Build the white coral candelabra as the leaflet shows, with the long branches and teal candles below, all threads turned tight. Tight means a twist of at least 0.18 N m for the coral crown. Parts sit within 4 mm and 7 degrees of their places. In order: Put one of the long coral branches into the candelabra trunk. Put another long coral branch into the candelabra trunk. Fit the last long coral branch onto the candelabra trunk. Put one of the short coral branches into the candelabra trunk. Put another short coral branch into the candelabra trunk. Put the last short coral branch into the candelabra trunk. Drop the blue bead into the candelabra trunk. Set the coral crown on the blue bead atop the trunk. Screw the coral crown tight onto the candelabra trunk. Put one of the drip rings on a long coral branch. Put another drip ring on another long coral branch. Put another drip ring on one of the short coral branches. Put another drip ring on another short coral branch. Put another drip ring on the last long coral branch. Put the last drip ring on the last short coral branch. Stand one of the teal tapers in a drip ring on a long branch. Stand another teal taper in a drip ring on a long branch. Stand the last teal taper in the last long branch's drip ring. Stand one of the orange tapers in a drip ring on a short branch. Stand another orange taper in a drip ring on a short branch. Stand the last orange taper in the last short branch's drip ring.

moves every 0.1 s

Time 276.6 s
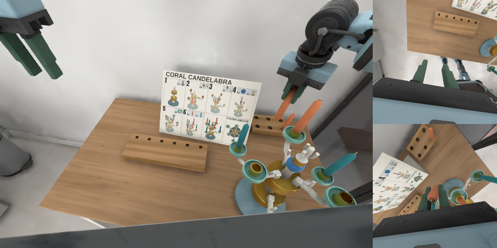C549 R576580348510599509570499429017e624530287 L435542321499600500597501476037e380511272

R465452474504503495500
R465457468504503496500
R465465461504503496500
R466474454504503495500e488476502
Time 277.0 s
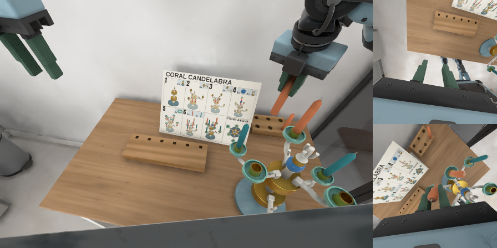C549 R561563333517597515567500426017e620520288 L435542321499600500597501476037e380511272

R468487448504502495500
R470497443504502496500
R471502443504503497500
R473506445503503496500e475479510
